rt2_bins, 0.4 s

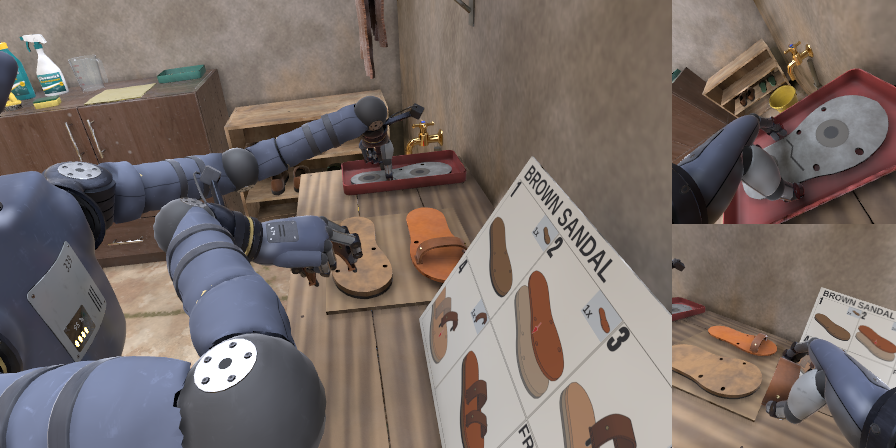R 455 58 123, 33 37 -87, 95 -11 31, 61, tips 15 9 124, 24 85 125, 6 85 125, -10 43 55, -22 42 50. L 657 555 20, 12 -1 -99, -11 -99 0, 78, tips 15 0 124, 24 -94 125, 6 -94 125, -10 -42 56, -22 -41 51. Camera 441 -524 518, 5 87 -50, 98 -13 -12

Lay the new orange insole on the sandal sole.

0 128 128 128 128 128 128 132 128 128 128 128 128 128 128 128 128 128 128 128 128 128 128 128 126 152 128 128 122 0 129 136 127 128 121 127 128 120 128 128 129 134 128 129 133
